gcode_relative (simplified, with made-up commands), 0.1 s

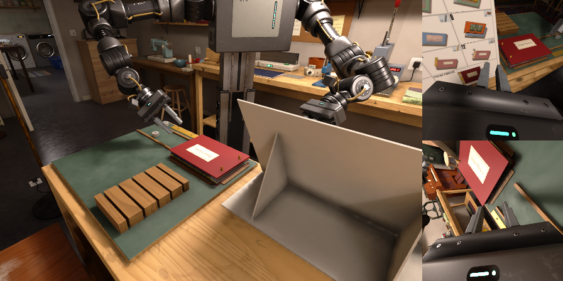R 439 -384 81, 33 66 -68, 3 -73 -69, 40. L 665 -68 135, 20 -86 -48, -98 -14 -15, 15. Base. Camera 1156 -391 413, -86 17 -48, 19 98 0

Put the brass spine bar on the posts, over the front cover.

T1 G91 G1 X-7.5 Y2.4 Z0.6 A-2.9 B-1.4 C1.6 S36.7
